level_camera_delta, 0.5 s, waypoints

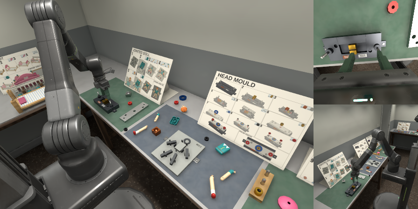R -396 587 917, -1 100 0, 68 1 -74, 58. Base. Camera 687, -7 60 79, 99 11 0

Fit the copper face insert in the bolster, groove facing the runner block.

R638483364500509500500 B500500500
